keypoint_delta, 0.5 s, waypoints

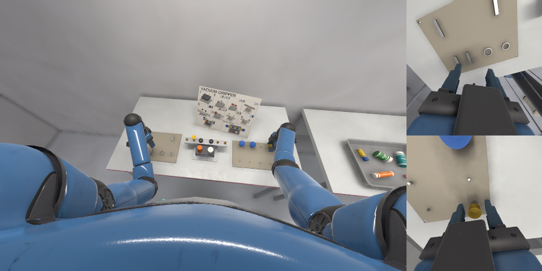R 470 860 422, 0 100 0, 10 0 100, 48. L -337 751 397, 0 100 0, 81 0 -58, 59. Base. Head 6 59. Camera 894, 0 86 51, 100 0 0

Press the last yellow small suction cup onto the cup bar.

R500499501505501548496501452 L500500500 B500500500
